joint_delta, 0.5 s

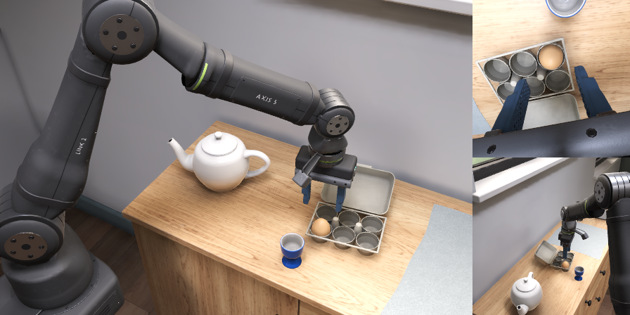R joints 46 38 83 0 59 -55, 412 -401 118, 0 0 -100, -16 99 0, 57. Camera -304 -677 883, 63 43 -65, 52 -85 -5

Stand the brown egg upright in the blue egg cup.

R501509504498486500500
